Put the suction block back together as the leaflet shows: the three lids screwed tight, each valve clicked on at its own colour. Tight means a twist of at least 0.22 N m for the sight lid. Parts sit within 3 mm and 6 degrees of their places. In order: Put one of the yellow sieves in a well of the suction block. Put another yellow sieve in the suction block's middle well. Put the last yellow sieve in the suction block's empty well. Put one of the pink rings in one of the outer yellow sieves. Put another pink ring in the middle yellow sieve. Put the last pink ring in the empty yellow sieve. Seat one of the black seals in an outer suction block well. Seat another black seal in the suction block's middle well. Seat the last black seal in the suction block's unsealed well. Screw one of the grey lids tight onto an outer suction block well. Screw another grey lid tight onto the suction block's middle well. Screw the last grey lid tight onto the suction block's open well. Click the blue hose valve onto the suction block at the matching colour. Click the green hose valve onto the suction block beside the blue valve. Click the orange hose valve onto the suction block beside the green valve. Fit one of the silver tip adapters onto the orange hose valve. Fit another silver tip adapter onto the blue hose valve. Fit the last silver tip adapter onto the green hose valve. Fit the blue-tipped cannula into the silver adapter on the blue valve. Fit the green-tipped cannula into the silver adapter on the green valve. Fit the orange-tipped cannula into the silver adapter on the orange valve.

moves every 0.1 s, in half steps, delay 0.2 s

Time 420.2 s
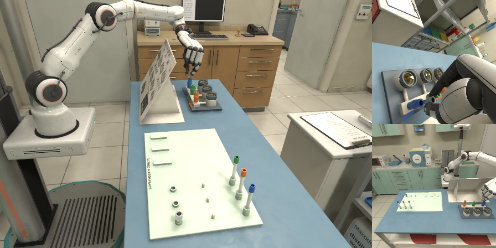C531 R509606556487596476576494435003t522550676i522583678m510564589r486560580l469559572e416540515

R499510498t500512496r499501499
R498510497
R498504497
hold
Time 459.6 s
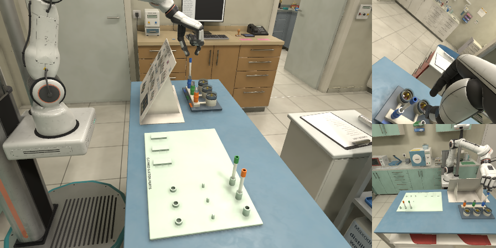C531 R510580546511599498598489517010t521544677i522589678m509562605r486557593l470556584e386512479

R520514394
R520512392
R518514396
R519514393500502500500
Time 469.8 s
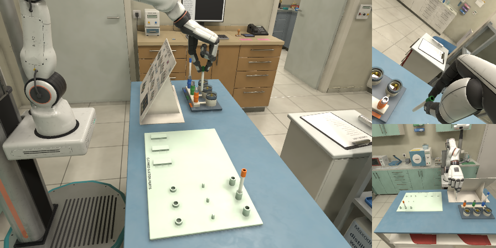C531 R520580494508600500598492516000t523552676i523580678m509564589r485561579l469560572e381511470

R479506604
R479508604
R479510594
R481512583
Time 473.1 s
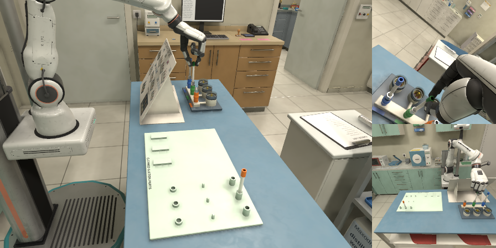C531 R512588534507600500598493516000t522552677i522582678m509563592r486560581l469559574e385512476

R499504498
hold
hold
hold
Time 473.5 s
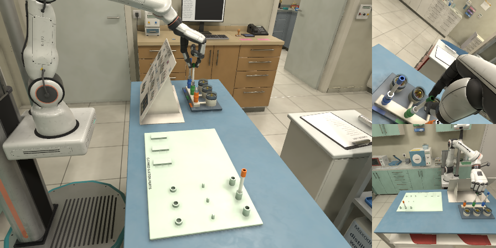C531 R512590534507600500598493516000t522552677i522582678m509563592r486560581l469559574e385512476

Rt500502499i500497499
Rt500501500i500499500
Rt500499500i500501500
Rt500498500i500502500
Rt500498500i500503500
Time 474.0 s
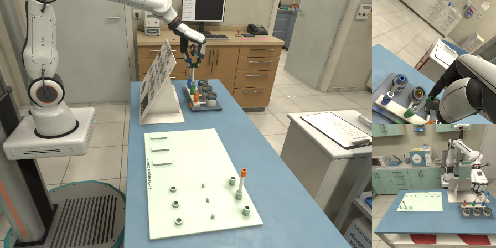C531 R512590534507600500598493516001t522551677i522582679m509563592r486560581l469559574e385512476

Rt500497500i499503500
Rt500494500i499506500m500498504r500498504l500499502
Rt500495500m500499507r500497505l500500505
Rr500496506l500499505
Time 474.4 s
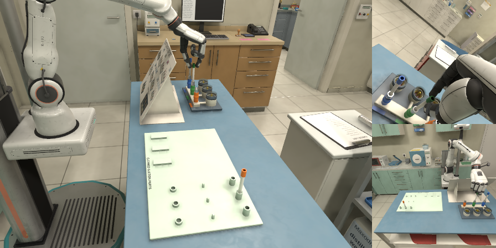C531 R512590534507600500598493516005t522548677i522585678m509563592r486560582l469559574e385512476

Rm499501506r500497505l500499505
Rm499501505r500498504
Rm500500503r500500503l501500502
R498490497m500500503r500501502l501500502
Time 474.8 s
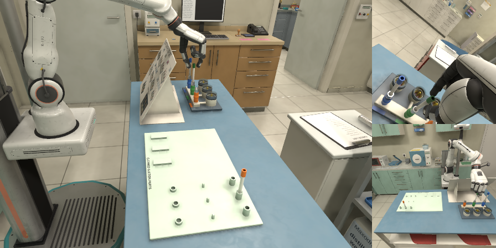C531 R512590534507600500598493516011t522544677i522590678m509562600r486556589l469557580e385512476

R499478498m500500503r500501502l501500502
R499460496r500501502
R500442493m500500502r500501502l500499502
R505444469r500501502
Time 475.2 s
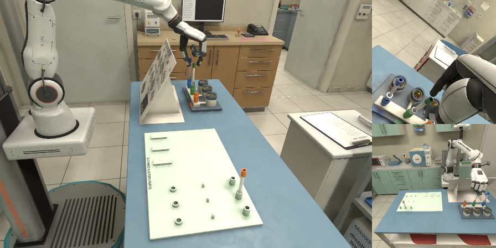C531 R512587534507600500598493516011t522544677i522590678m509562604r486556592l469557583e385512476

R511472433l501499501
R515496405l501499501
R519508393
R519516390
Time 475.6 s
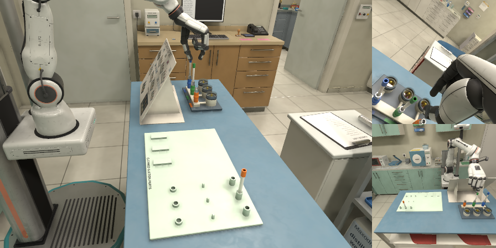C531 R514578524508600500598492517011t522544677i522590678m509562606r486557594l470556584e383511474

R520516392
R520514392
R519516390
R519518393500502500500
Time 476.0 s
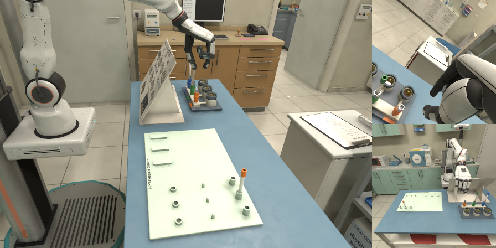C531 R518581501508600501598492517011t522544677i522590678m509562606r486557594l470555585e381511471

R519516393
R518516396
R519516393
R519518390
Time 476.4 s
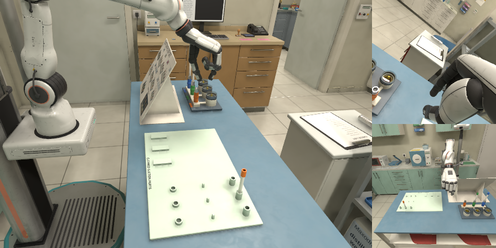C531 R522585478507600501598492516011t522544677i522590678m509562606r486557594l470555585e383511468

R519516393
R519516393
R518516396
R518516396
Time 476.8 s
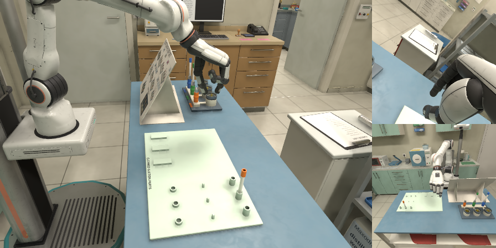C531 R527589455507600501598493516011t522544677i522590678m509562606r486557594l470555585e389512464

R518516396
R518516396
R520516394
R520516394
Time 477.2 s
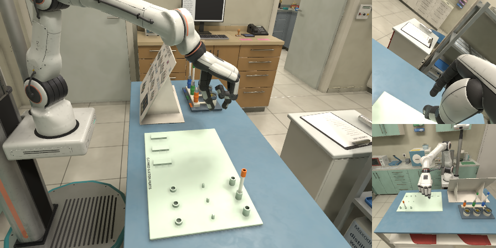C531 R531593432507600501598493516011t522544677i522590678m509562606r486557594l470555585e398515458

R518516396500502500500
R518516396
R518516396
R517516397
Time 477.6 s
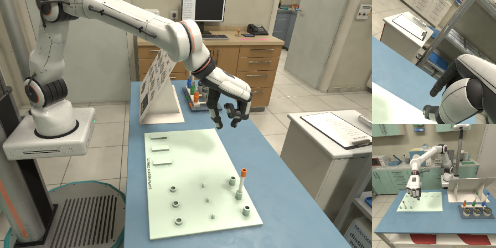C531 R535597409507600502599493516011t522544677i522590678m509562606r486557594l470555585e408522448

R517516397
R517516401
R516514409
R513510429
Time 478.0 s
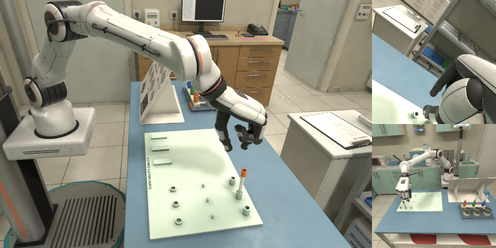C531 R539601386507600502599493516011t522544677i522590678m509562606r486557594l470555585e418532435

R508506453
R502502476
R500498493
hold
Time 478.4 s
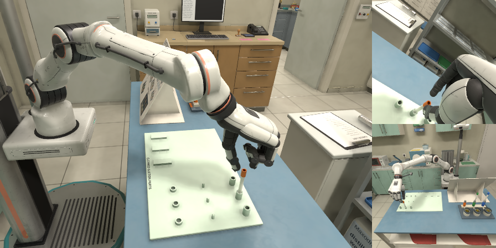C531 R542603372507600502599493516011t522544677i522590678m509562606r486557594l470555585e424545425

R498496501
hold
hold
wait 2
R496496505
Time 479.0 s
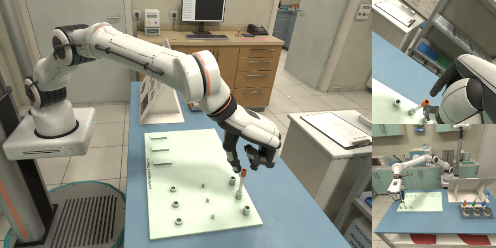C531 R542603371507600501599493515011t522544677i522590678m509562606r486557594l470555585e425546424

R497496507
hold
hold
hold
R497502502
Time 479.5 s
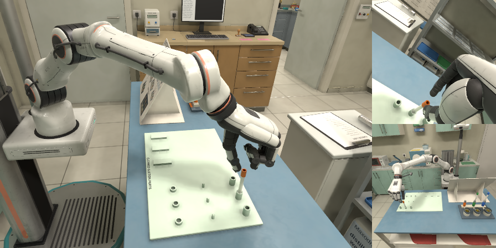C531 R542603372507600501599493515011t522544677i522590678m509562606r486557594l470555585e425545424

R497510502
R497518502
R497522502
R497518502
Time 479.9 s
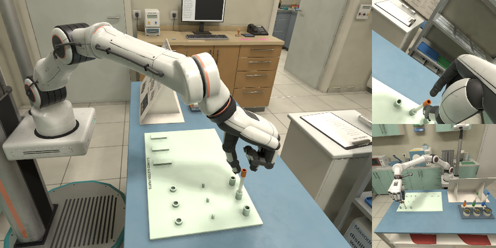C531 R542605371507600501599493516011t522544677i522590678m509562606r486557594l470555585e425545424

R497510500
R497502502
R497500502
hold
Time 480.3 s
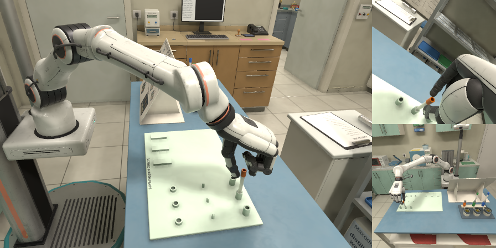C531 R542609371507600501599493515011t522544677i522590678m509562606r486557594l470555585e425545424

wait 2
Rt499504500i500496500
Rt500506500i501494500
Ri501494500
Rt500506500i501493500
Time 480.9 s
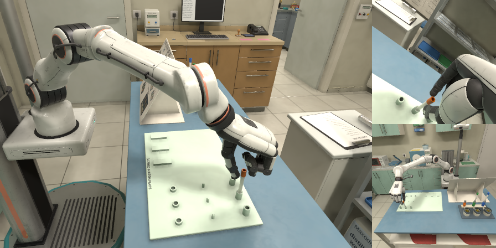C531 R542609371507600501599493515010t522544677i522589679m509562606r486557594l470555585e425545424

Rt500505500i500494500
Rt500502500
Rt501505498i501495498m500500499r500500499l500500499
Rt501510496i502490496m500500495r500500496l501500496
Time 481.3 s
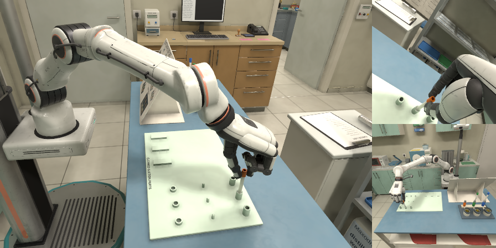C531 R542609371507600501599493515001t521550677i523582679m509562606r486557594l470555585e425545424

Rt501514495i502488495
Rm500500495r500500496l501501496
R497494502i502488496m500500496r500500496l501501496
R497486502m500500496r500500496
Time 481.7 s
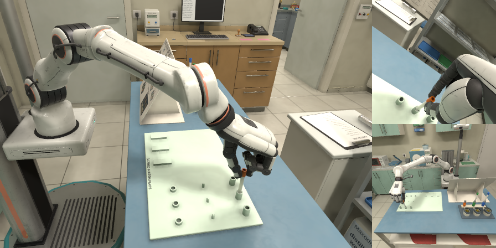C531 R542609371507600501599493515000t522551676i523581678m509562602r486557591l470555582e425545424

R498476501m500500496r500501496l500501497
R498464501i502487496m500500496r500501496l500501497
R498458501m500500496r500501496l500501497
R497460502m500500496r499501496l500501497
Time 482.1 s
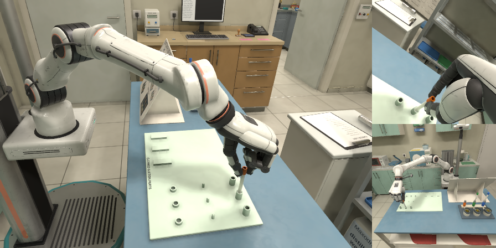C531 R542607371507600501599492515000t521552676i523581678m509562597r486557586l470557578e424545424

R497470502m500500496r499501497l500501497
hold
R498494501m500501497r500502498l500501498
hold
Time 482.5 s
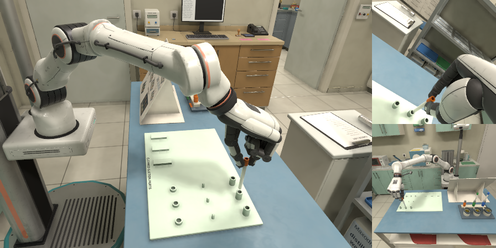C531 R542599372507600501599493515000t521551676i523581678m509563592r486558582l469558574e425545424

hold
R495490514r499502499
R492484530
R488472555
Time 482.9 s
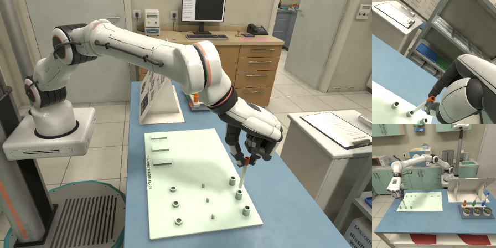C531 R542599371507600501599493516000t521551676i523581678m509564589r486560580l469559572e425545424

R483464576
R479454591
R477452598
R476454604
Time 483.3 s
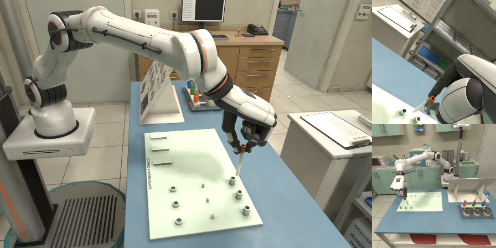C531 R540594382508600501599492515000t521551676i523581678m509564589r485561579l469559572e420536431

R477460605
R477466605
R477470605500498500500
R477474608
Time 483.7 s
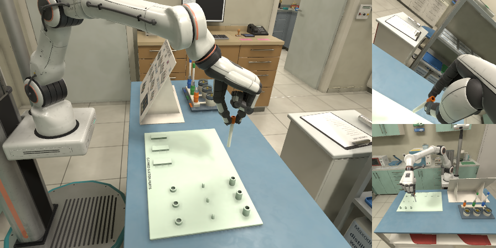C531 R536585404508600501599492515000t521551676i523581678m509564589r485561579l469559572e410523445

R475480609
R475486609
R476490611
R476494611
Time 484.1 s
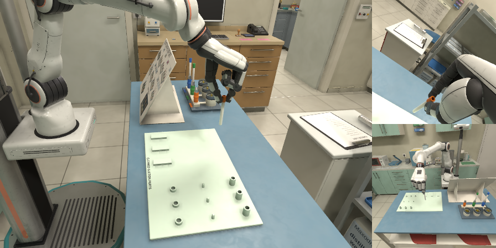C531 R532580427508600500598492516000t521552676i523581678m509564589r485561579l469559572e400516456

R477496608
R477498608
R477498608
R477498608
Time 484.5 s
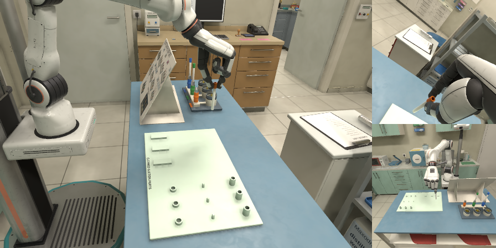C531 R527580451508600500598492516000t521552676i523581678m509564589r485561579l469559572e390513463

R476496611500498500500
R475498609
R475500609t502512497
R477504608
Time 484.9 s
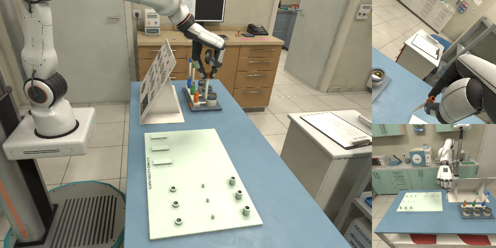C531 R523580475508600500598492516000t521552676i523581678m509564589r485561579l469559572e383511468

R477506608
R479512597
R480514588
R485512565
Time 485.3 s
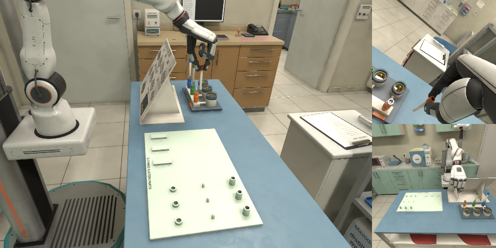C531 R518580498508600500598492516000t522551677i523580678m509564589r485561579l469559572e380511470

R489506540
R494502516
hold
hold
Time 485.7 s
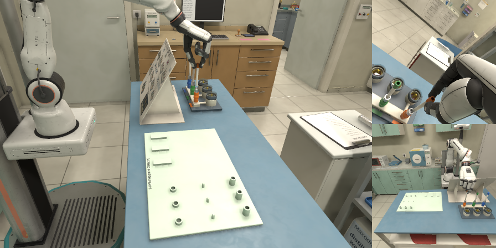C531 R516583513508600500598492516000t522551677i523580678m509564589r485561579l469559572e381511472

hold
hold
hold
R499498496
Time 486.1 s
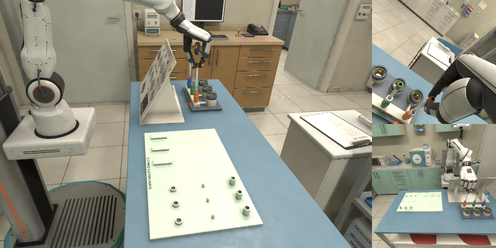C531 R515583514508600500598492516000t522551677i523580678m509564589r485561579l469559572e381511472

R500498493
hold
hold
hold
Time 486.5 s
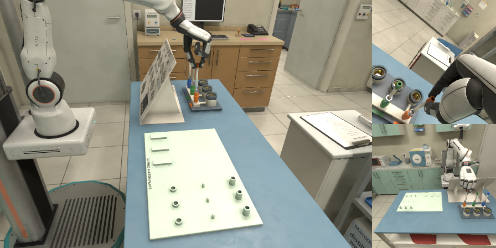C531 R516583513508600500598492516000t522551677i523580678m509564589r485561579l469559572e381511472

R500504497
R502508496
R500510497
R498508497
R498506497
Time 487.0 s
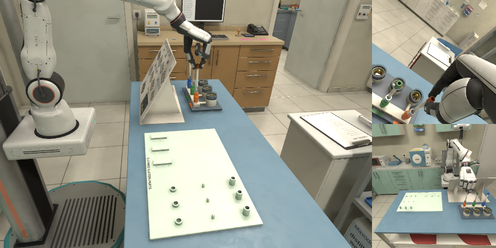C531 R516584513508600500598492516000t522551677i523580678m509564589r485561579l469559572e382511472

R499506498
R499510498
R499510498
hold
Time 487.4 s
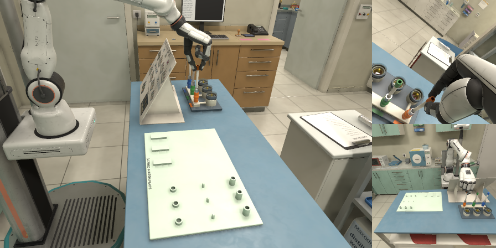C531 R516586513508600500598492516000t522551677i523580678m509564589r485561579l469559572e382511472

R497500500
hold
hold
R499502498
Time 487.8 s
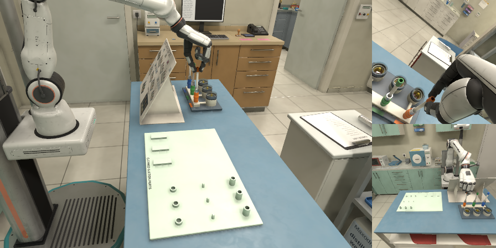C531 R516588513508600500598492516000t522551677i523580678m509564589r485561579l469559572e382511472

R499506498
R499508498
R499506498
R498504497
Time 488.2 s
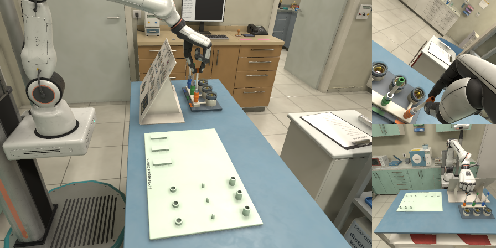C531 R516589513508600500598492516000t522551677i523580678m509564589r485561579l469559572e382511472

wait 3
Rt501507498i501494498
Rt500499500i500499500
Ri500501500
Rt500498500i500501500
Rt500498500i500502500
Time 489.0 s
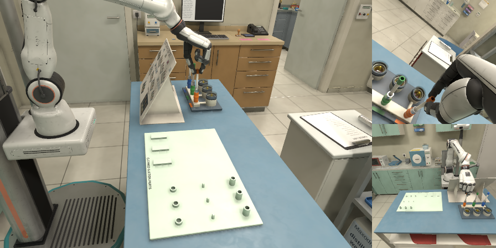C531 R516590513508600500598492516001t522551677i523581678m509564589r485561579l469559572e382511472

Rt500498500i499503500
Rt500494500i499507500m500498504r500498505l501498505
Rt500496500m500496506l500498504
Rm500499510r500497510l501497508
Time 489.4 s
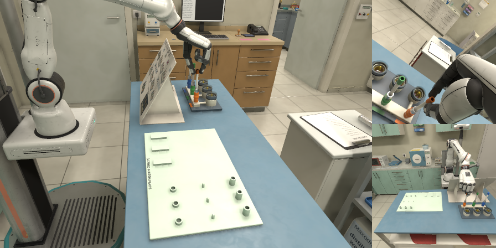C531 R516590513508600500598492516005t521548677i523583679m509564589r485561579l469559572e382511472

Rm500500506r500499506l501499504
Rm500500504r500500505
Rm499500503r500500503l501500502
R499492498m499500503r500499504l500500502
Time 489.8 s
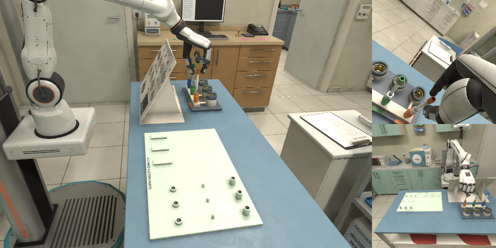C531 R516590513508600500598492516011t521544677i522590679m509561598r485558589l469556579e382511472

R499484498m500500503r500500503l500500502
R498466501m500500503r500499502l500500503
R500448503498500501500m500500503
R500430510500500503500m500501503
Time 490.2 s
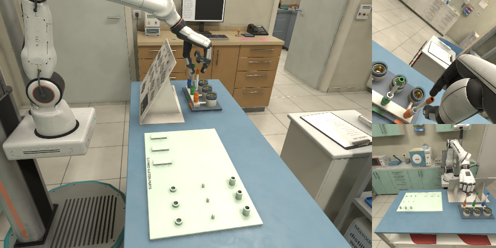C531 R516589513508600500598492516011t521544677i522590679m509561602r486557593l469556582e382511472

R502418520500500507500l501499501
R502416526500500510500
R502426523499500508500
R500444517499500506500
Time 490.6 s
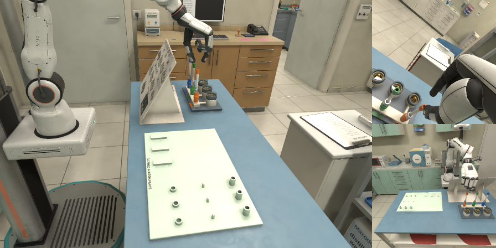C531 R516575515505600500599495516011t521544677i522590679m509561605r486557594l469556584e383511473

R500462510501500504500
R499478506
R498492501
hold
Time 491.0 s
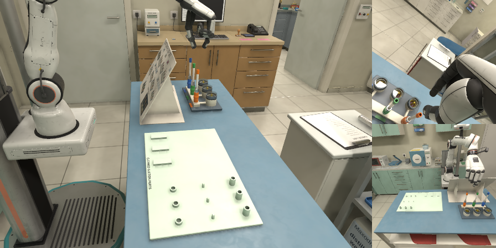C531 R516562519501600500599499516011t521544677i522590679m509562605r486557594l470555584e388512475

hold
hold
hold
hold
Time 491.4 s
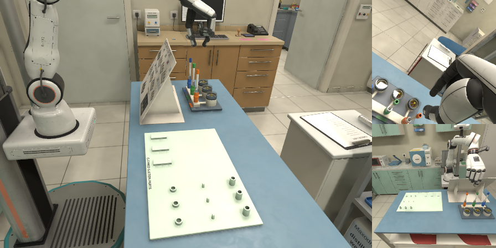C531 R516562520500600500599500516011t521544677i522590679m509562605r486557594l470555584e388512475

hold
hold
hold
hold
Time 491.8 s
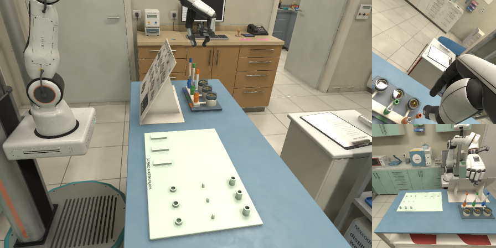C531 R516562520500600500599500516011t521544677i522590679m509562605r486557594l470555584e388512475

done
